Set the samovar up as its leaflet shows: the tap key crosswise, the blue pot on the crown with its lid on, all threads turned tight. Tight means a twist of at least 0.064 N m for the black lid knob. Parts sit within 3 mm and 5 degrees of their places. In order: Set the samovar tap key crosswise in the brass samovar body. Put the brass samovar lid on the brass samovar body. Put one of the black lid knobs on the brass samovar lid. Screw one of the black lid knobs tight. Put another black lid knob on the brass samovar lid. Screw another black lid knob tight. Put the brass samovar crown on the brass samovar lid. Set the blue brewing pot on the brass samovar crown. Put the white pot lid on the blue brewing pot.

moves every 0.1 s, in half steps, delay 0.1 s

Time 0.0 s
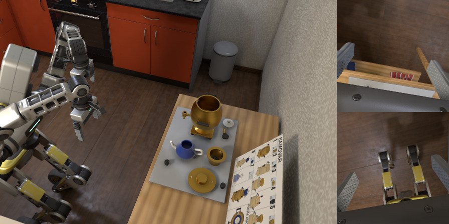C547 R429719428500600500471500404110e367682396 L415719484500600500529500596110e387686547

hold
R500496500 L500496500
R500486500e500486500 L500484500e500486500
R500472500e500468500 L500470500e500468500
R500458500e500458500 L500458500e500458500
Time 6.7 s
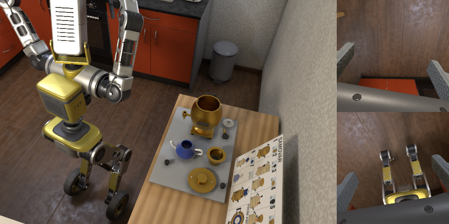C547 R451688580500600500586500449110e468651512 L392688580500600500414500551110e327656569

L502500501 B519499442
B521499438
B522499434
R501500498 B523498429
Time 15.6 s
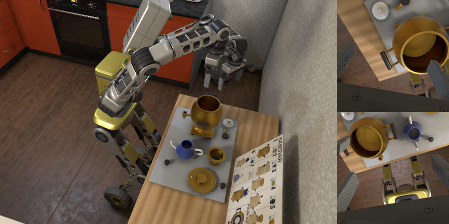C547 R549688475500600500462500407110e484651448 L579724506500600500421500438110e555684573

hold
hold
L507522493495510508460
L514548485489522514460
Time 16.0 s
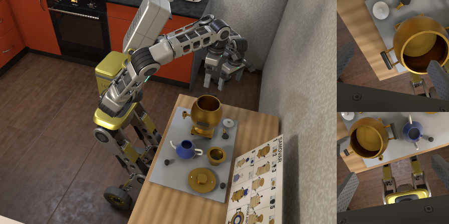C547 R548688475500600500462500407110e484651448 L580725506498600499419498441109e556685572

L524578480487530520460
L529598476488534523460
L530610474487536525460
L530614474490536524481
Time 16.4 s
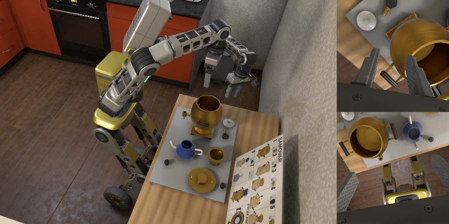C547 R549688475500600500462500407110e484651448 L586745501479598492410478463028e561699567

L529616476492534524500
L525612478493530522500
L519600484496526518500
L515588488498520515500
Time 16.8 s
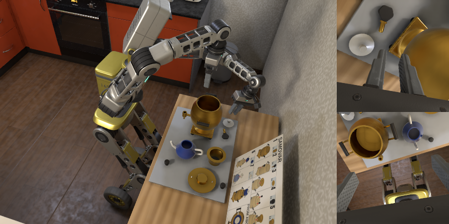C547 R549688475500600500462500407110e484651448 L591769496461592494409461486020e562715551

L512576491498516511500
L509562494499512506500
L504544498500508504500
L500522500
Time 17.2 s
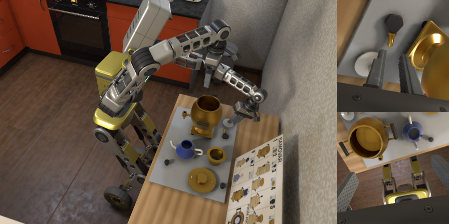C547 R549688475500600500462500407110e484651448 L593783495454589497411454495020e558724535

hold
hold
hold
L494514499
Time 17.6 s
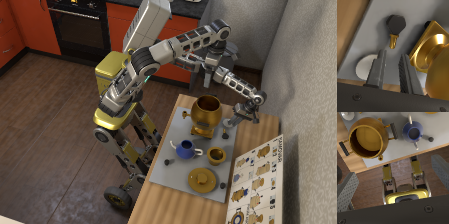C547 R549688475500600500462500407110e484651448 L593784495454589497411454495020e557725535

L485532498
L478546498
L474550496
L478544498
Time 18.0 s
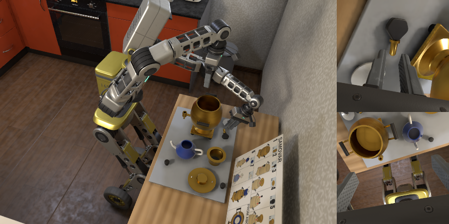C547 R549688475500600500462500407110e484651448 L588793494454589497411454495020e559728540

L484532499501500498500
L491516499
hold
hold
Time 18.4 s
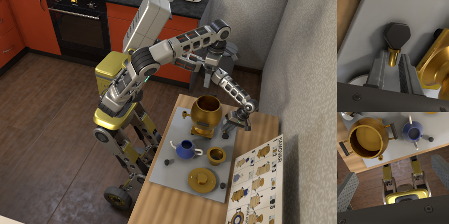C547 R549688475500600500462500407110e484651448 L586797494455589498411455495020e559730542

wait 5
L500502500
L499504502
hold
hold
R500500500500500500460 L497504501500500500480
R500500500500500500460
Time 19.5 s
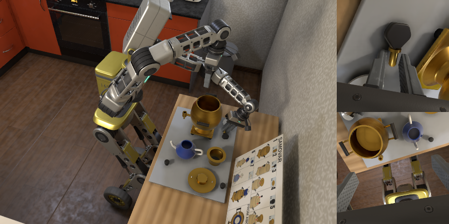C547 R549688475500600500462500407110e484651448 L586797494455589498411455495015e559730543

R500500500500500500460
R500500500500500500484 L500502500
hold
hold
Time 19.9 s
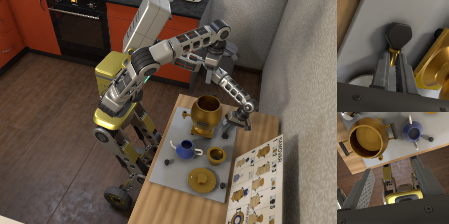C547 R548688475500600500462500407058e484651448 L586797494455589497411455495011e559730543

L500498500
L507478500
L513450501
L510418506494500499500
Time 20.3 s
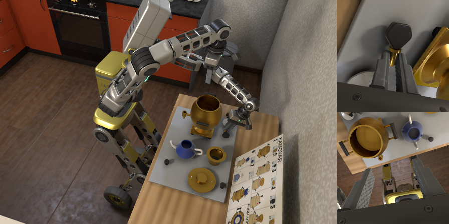C547 R549688475500600500462500407058e484651448 L588792495455589498411455495012e560728543

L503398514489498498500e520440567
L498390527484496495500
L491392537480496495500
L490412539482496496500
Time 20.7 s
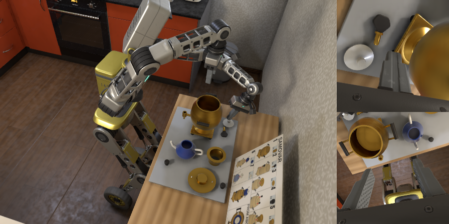C547 R549688475500600500462500407058e484651448 L587769500459590486409459498000e563715562

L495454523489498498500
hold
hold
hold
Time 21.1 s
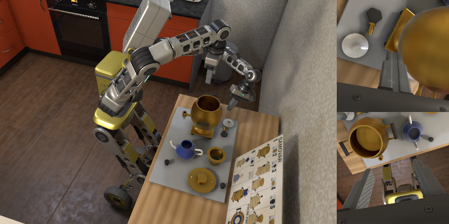C547 R549688474500600500462500407058e484651448 L586764503460590482409459499000e563713569

L500502500500500500516
L506516494506506499500
L512536489511512497500
L521552482514516497500
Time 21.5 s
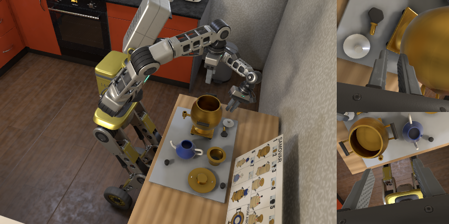C547 R549688475500600500462500407058e484651448 L588767501460591487408460502016e563714564

L526562481517518496500
L521566482515518495500
L510566487513516494500
L500556493508510495500
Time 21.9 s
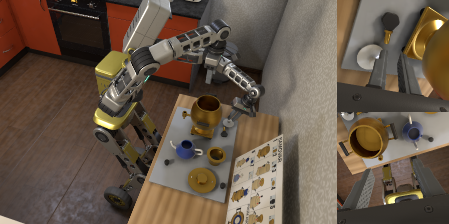C547 R549688475500600500462500407058e484651448 L592781498462592502408462509016e561720546

L492542497
L494522501
L499508502500500500500
L500500500
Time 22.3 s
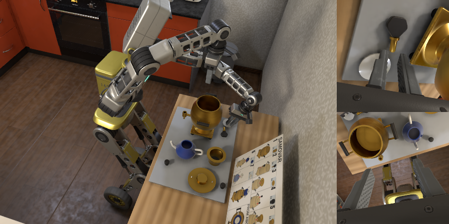C547 R549688475500600500462500407058e484651448 L591787498463593504408463510016e561723546

hold
L497502501502500501500
L493520500502500508500
L484542499502500513500
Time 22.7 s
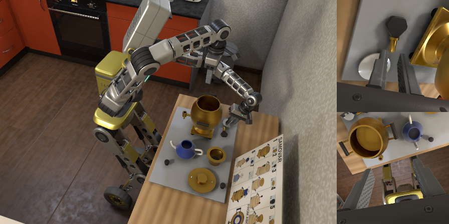C547 R548688475500600500462500407058e484651448 L590789498460592505409460510016e560724544

L480550502501500510500
L480542502
L489524503
hold
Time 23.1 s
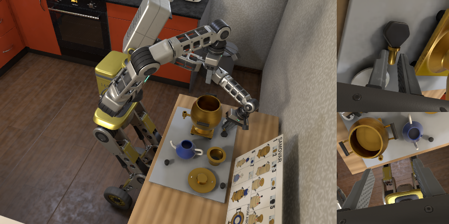C547 R549688475500600500462500407058e484651448 L586797498456590505411456510016e559729543

L500500500
hold
hold
L504500500500498496500
L508500498499498490500
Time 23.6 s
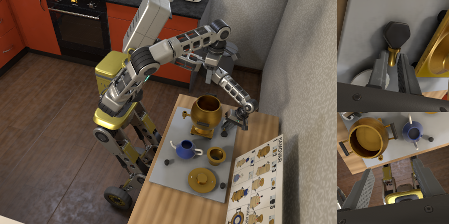C547 R549688475500600500462500407058e484651448 L587797498457590505410457510016e559729543

L508502498497500489500
L510502499499500490500
L510502499499500490500
L510500499499500490500
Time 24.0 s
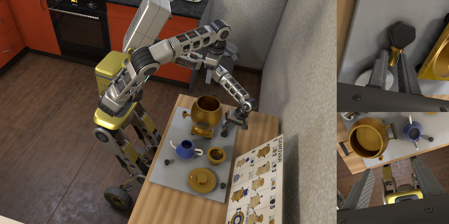C547 R549688475500600500462500407058e484651448 L589798498465594504407465510016e560728547

L510500499499500490500
L508502498499500490500
L508502498499500490500
L510502499497500489500
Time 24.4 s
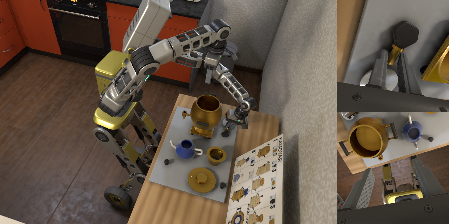C547 R549688475500600500462500407058e484651448 L591798497472596504405472510016e561727549

L510502499497500489500
L510502499499500490500
L510502499499500490500
L510502499499500490500
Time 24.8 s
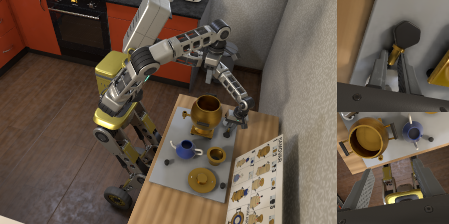C547 R549688475500600500462500407058e484651448 L593798497480598502403480510016e562725551

L510500499499500490500
L508500498499500490500
hold
hold
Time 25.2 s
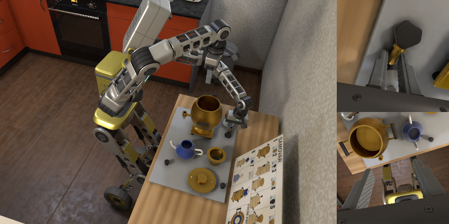C547 R549688475500600500462500407058e484651448 L594798497486599502402486511016e562725553

hold
L501502498499518502500
L500502496500534504500
L499500494501540506500
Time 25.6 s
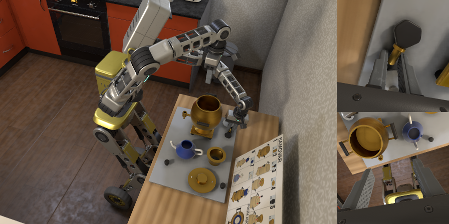C547 R549688475500600500462500407058e484651448 L594799497485599504404485523016e562725551

L499500494501536503500
L499500497499522502500
L500500500
hold
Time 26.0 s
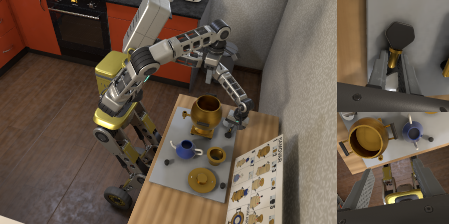C547 R549688475500600500462500407058e484651448 L594799496484599506410483539016e561725548

hold
L500500500500500500484
hold
hold
hold
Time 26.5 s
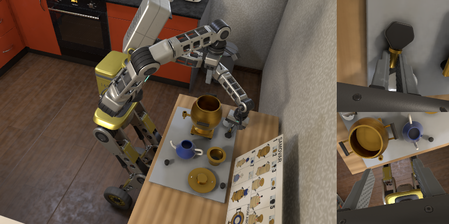C547 R549688475500600500462500407058e484651448 L594799496484599506410483539011e561726548

L500498500
L500478500
L500454500
L498426503496498502500
L496406510491498504500
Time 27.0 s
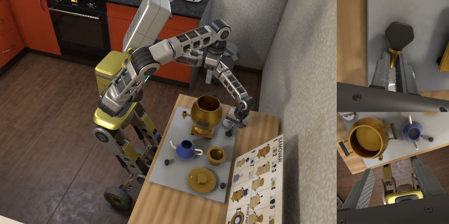C547 R549688475500600500462500407058e484651448 L594792496484599506410483539011e562721551

L495396520488498504500
L488396530484496507500e504448569
L483400539479496508500
L479404546475496510500
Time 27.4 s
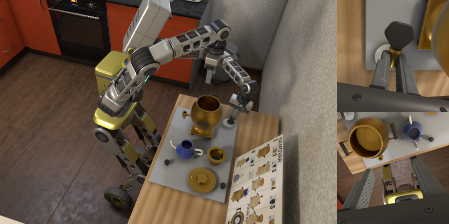C547 R549688475500600500462500407058e484651448 L592769501481598495409485539011e563710567

L472412553472496511500
L464416558467494512500
L454422559461494513500
L445428558457494516500
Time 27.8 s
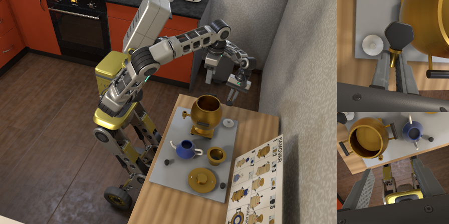C547 R549688475500600500462500407058e484651448 L585750513475592471409487539011e557708591

L432434552452494517500
L422440546446494518500
L410450536442494521500
L400460520437494522500
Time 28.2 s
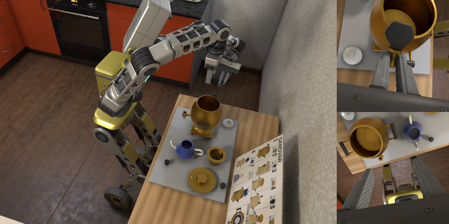C547 R549688475500600500462500407058e484651448 L570736523468572439408491538011e541713615

L393472502437494522500
L391482486438496520500
L394494470442496518500
L399504458446496518500
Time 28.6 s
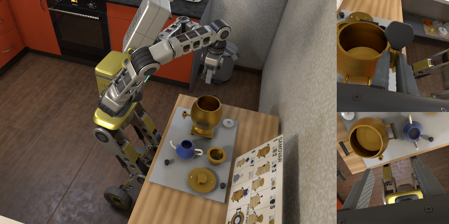C547 R548688475500600500462500407058e484651448 L546731523463532413408496538011e522715629

L408516450450498516500
L421524449456498515500
L444530461468498510500
L468530476479498508500
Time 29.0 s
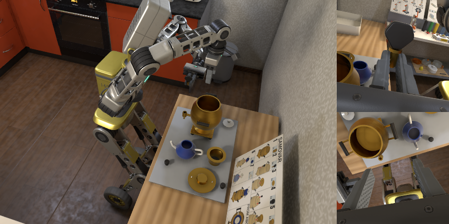C547 R549688475500600500462500407058e484651448 L527734512463495407407499538011e524718627

L486522489488498504500
hold
hold
hold
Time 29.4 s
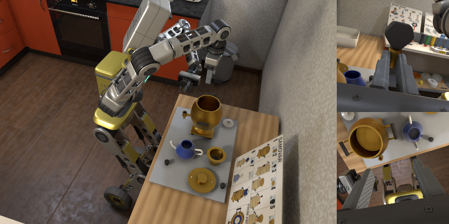C547 R549688475500600500462500407058e484651448 L525738510464487408407499536011e526721626

hold
R499502502500502500500
R499508506499506502500
R497514512497512505500e509504501
R495520516494518506500e513506501
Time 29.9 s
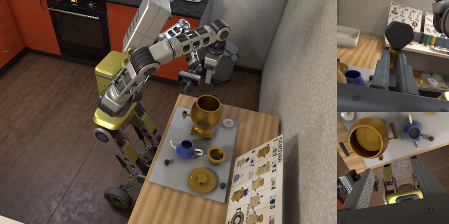C547 R548689476499600499459499409058e484651449 L525738510464488408407500536011e526720626

R492524521494522506500e512508503
R491528525492524505500e514510504
R489532529491528506500e518510504
R487536532490532505500e520512505
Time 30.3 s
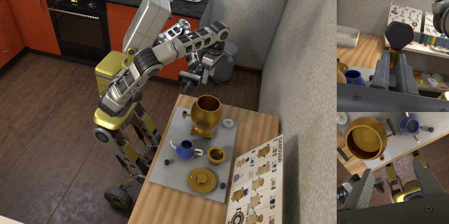C547 R546695480495600494445492417058e488653449 L525738510464488408407500536011e526720626

R483538534488536504500e522514507
R480538537486538503500e522516507
R480538537486540500500e524516508
R478538538485540498500e524516508
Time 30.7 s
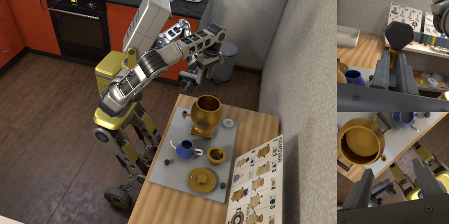C547 R543703488489599487424483437058e493656451 L525738510464488408407500536011e526721626

R476536539486540496500e524518508
R474532538487540494500e524520508
R474530538486540492500e523520509
R474528538487540490500e523518509
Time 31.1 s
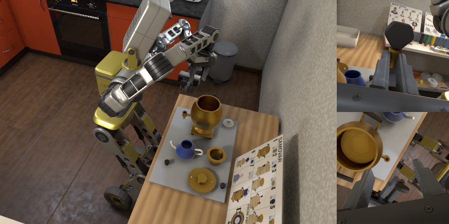C547 R537711496488597480409481464058e498660453 L525738510464488408407500536011e526721626

R473526535490538489500e521518508
R474522531490536489500e519520507
R477518530493534489500e519520507
R478514528496530488500e515516507
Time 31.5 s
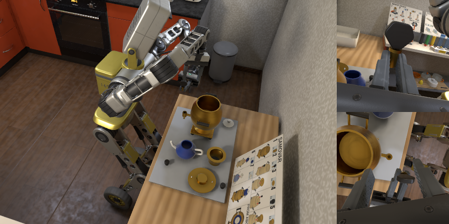C547 R531716504490596475401487492058e502664455 L525738510464488408407500536011e526721626

R480512525496526488500e513514506
R482510522497524489500e513514506
R484508518499520490500e510510504
R489506514500516493500e508508503
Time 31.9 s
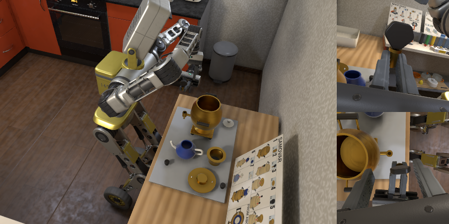C547 R527719509493596474401496512058e504667456 L525738510464488408407500536011e526720626

R491504511499512494500e507508504
R494502506499508497500
hold
R500500500
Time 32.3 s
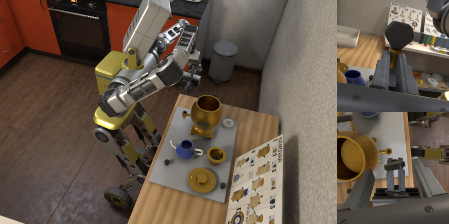C547 R525719511495597474402500520058e505668457 L525738510464488408407500536011e526721626

hold
hold
R500504500
R500524500e494494501
R500546500500498500500e496496502
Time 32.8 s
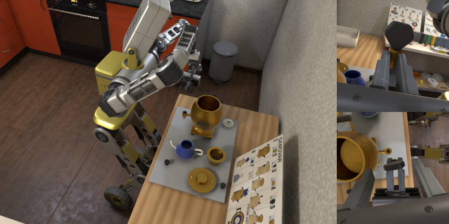C547 R525722511495597475402500520058e505668457 L525738510464488408407500536011e526721626

R500552500e504506500
R500548500
R500528500
R500510500
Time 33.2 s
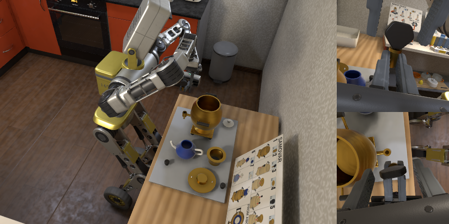C547 R525731511495597474402500519058e506669457 L525738510464488408407500536011e526721626

hold
hold
R500498500500500500460
R500498500500500500460
R500500500500500500462
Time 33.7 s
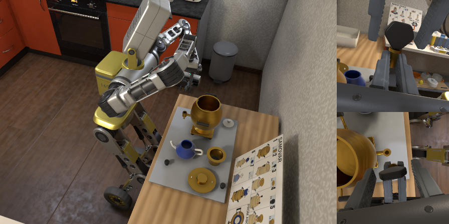C547 R525731511495597474402500519038e506669457 L525738510464488408407500536011e526721626

hold
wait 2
L500500500500500500529
hold
hold
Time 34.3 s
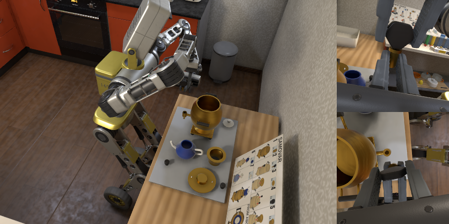C547 R525731511495597474402500519037e506669457 L525738510464488408407500536039e526721626

hold
L504500512
L514504535
L521502560
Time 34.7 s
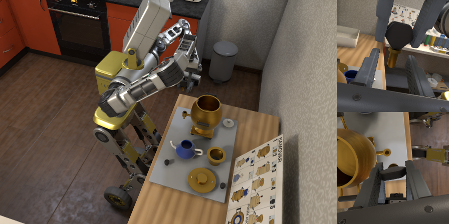C547 R525731511495597474402500519037e506669457 L525738512464487408407500537040e523719628

L521490584
R501500498500486500500 L516480599e418460534
R506502494500462500500 L511478608e413468526
R510508492500440500500 L506480596
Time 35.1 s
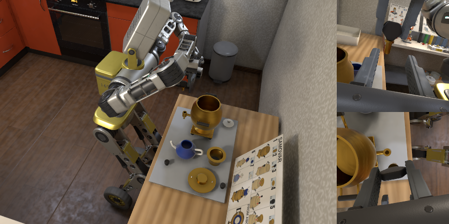C547 R526731511497597474401500511037e506670456 L529735531464488407407500536040e506711634

R512514489500424500500 L503484570500502500500
R513522487500416500500 L502490542
R516530486500416500500
R514542490500414500500e512526462
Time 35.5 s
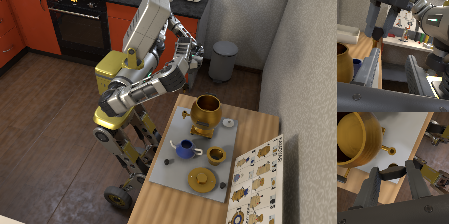C547 R528735508512597477411500455037e509675450 L530732544464488408407500537040e499708635

R514556490500414500500e513532461 L500500500
R512574491500420500500
R509592494500432500500
R505588496500450500500
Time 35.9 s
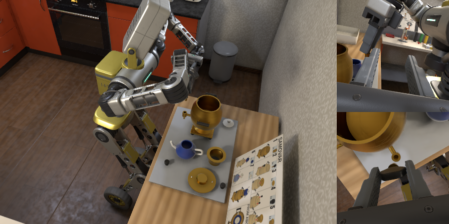C547 R531749506523597488453500411037e513684442 L530732544463488408407500537040e499708635

R501568498500472500500
R500542500500488500500
R500518500
hold
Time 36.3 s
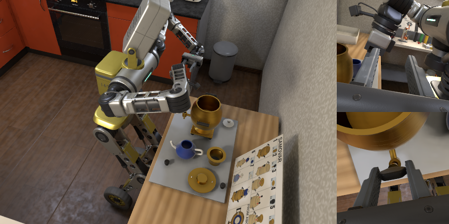C547 R532762506525597492472500404037e515689441 L530732544463488408407500537040e499708635

hold
R500500500
R500504500
R497508501
R497510501
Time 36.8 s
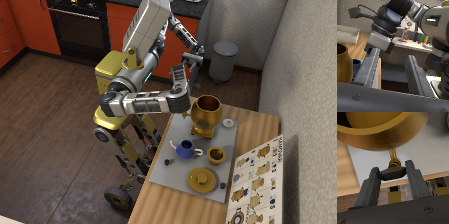C547 R532763506525597492471500404037e515690441 L530732544463488408407500537040e499708635

R498510499
R500510500
R500510500
R500510500
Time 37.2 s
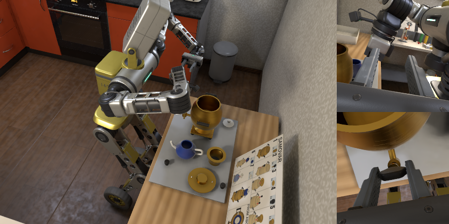C547 R531765506525597492471500404037e515691441 L530732544463488408407500537040e499708635

R500510500
R500510500
R500510500
R500510500
